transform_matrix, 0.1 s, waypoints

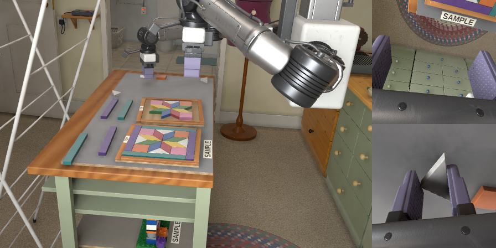R 607 -322 914, 0 1 -100, 31 -95 -1, 32. L 420 368 1156, 0 0 -100, 0 -100 0, 94. Base. Camera 430 1311 1419, 0 -91 -41, -100 -2 5
right matrix: 0.950 0.313 -0.003 0.607 0.313 -0.950 0.008 -0.322 0.000 -0.009 -1.000 0.914; gripper: 0.032
left matrix: 1.000 0.000 0.000 0.420 0.000 -1.000 0.000 0.368 0.000 0.000 -1.000 1.156; gripper: 0.094
base: 0.000 0.000 0.000

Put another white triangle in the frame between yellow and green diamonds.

right matrix: 0.897 0.442 -0.014 0.608 0.442 -0.896 0.032 -0.289 0.002 -0.035 -0.999 0.927; gripper: 0.030
left matrix: 1.000 0.001 -0.001 0.419 0.001 -1.000 0.000 0.369 -0.001 0.000 -1.000 1.156
